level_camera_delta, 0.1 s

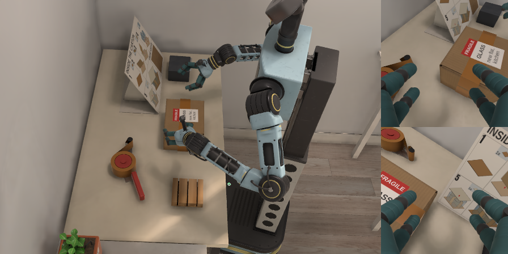R 57 1380 1434, -80 58 -17, -42 -32 85, 70, tips 19 -43 131, 19 43 131, -19 43 131, -19 -43 131. L 21 1380 1130, -36 58 73, 89 -1 45, 70, tips 18 43 131, 19 -43 131, -19 -43 131, -19 43 131. Base. Camera 1609, 4 77 64, 100 -6 0

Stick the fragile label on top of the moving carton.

R489498520471511492500t500500500i500500500m500500500r500500500 L497500495499498501501t500500500i500500500m500500500r500500500 B500500500
